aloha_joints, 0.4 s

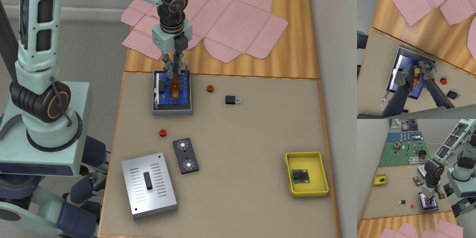R joints -61 13 -27 122 8 47 -101, 337 225 60, 0 0 -100, 76 64 0, 15. Torso joints 238. Base. Camera 417 -712 1176, -4 56 -82, 100 6 -1
[-1.065, 0.220, -0.478, 2.137, 0.140, 0.813, -1.770, 0.11, 0.238, 0.000, 0.000, 0.000]

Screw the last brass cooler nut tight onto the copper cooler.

[-1.176, 0.256, -0.610, 2.122, 0.197, 0.818, -1.129, 0.04, 0.237, 0.000, 0.000, 0.000]
